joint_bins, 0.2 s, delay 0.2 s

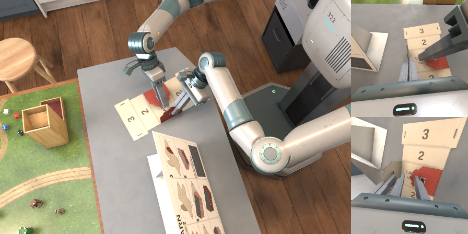R joints 60 37 -53 86 -91 87 35, 660 -172 878, -4 49 -87, 8 -86 -50, 34. L joints 76 1 -88 96 -137 98 96, 640 -110 895, 56 5 -83, 9 -100 0, 2. Torso joints 688. Base. Camera 819 293 1937, -15 -34 -93, -90 43 -1

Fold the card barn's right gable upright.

128 128 128 128 128 128 128 68 128 128 128 128 128 128 128 0 128 128 128 128
